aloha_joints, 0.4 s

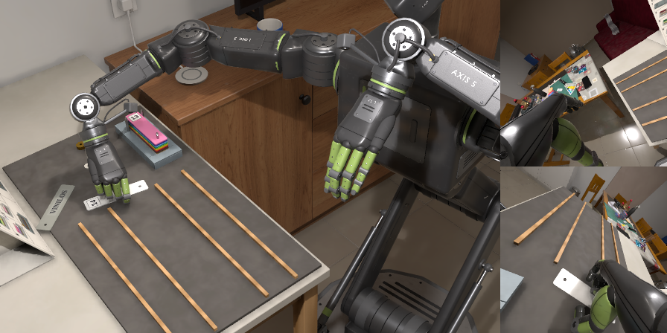R joints 89 72 -105 59 135 -75 -92, 453 -499 845, -1 -1 -100, 36 93 -1, 30, tips 16 16 107, 16 78 107, 6 44 74, -10 40 66, -21 40 59. L joints 131 36 -79 115 99 -101 80, 365 92 1190, 0 0 -100, -100 0 0, 96, tips 15 12 123, 21 -106 124, 4 -106 125, -13 -107 122, -28 -104 102. Torso joints 361. Base. Camera 1082 577 1945, -53 -54 -65, -67 74 -6
[2.284, 0.621, -1.371, 2.002, 1.723, -1.764, 1.403, 1.00, 0.015, 0.012, 0.123, 0.021, -0.106, 0.124, 0.004, -0.106, 0.125, -0.013, -0.107, 0.122, -0.028, -0.104, 0.102, 1.547, 1.248, -1.828, 1.031, 2.364, -1.304, -1.609, 0.31, 0.016, 0.016, 0.107, 0.016, 0.078, 0.107, 0.006, 0.044, 0.074, -0.010, 0.040, 0.066, -0.021, 0.040, 0.059, 0.361, 0.000, 0.000, 0.000]

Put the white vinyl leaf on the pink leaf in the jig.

[2.284, 0.618, -1.372, 2.000, 1.723, -1.764, 1.403, 1.00, 0.015, 0.012, 0.123, 0.021, -0.106, 0.124, 0.004, -0.106, 0.125, -0.013, -0.107, 0.122, -0.028, -0.104, 0.102, 1.543, 1.247, -1.829, 1.028, 2.365, -1.303, -1.612, 0.23, 0.016, 0.021, 0.107, 0.016, 0.073, 0.108, 0.006, 0.044, 0.074, -0.010, 0.040, 0.066, -0.021, 0.040, 0.059, 0.361, 0.000, 0.000, 0.000]
